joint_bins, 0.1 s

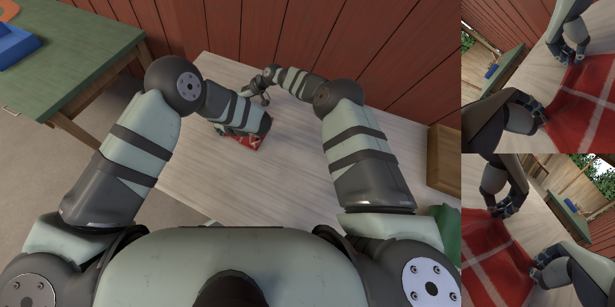R joints 96 3 20 45 -23 -44 -59, 615 -41 811, -7 3 -100, 25 97 1, 0, tips 14 37 101, 18 49 104, 3 48 104, -11 45 103. L joints 111 -21 43 86 69 -1 62, 499 18 813, 8 -4 -100, -68 -73 -3, 0, tips 15 -37 102, 18 -49 105, 3 -50 105, -10 -45 102. Torso joints 688. Base. Head 0 64. Camera 116 -1 1400, 44 0 -90, 0 -100 0

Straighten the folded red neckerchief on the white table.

132 128 127 133 128 129 129 0 128 128 128 128 128 128 128 128 128 128 128 128 131 129 130 131 129 127 128 0 128 128 128 128 128 128 128 128 128 128 129 128 128 128 128 128 128 128
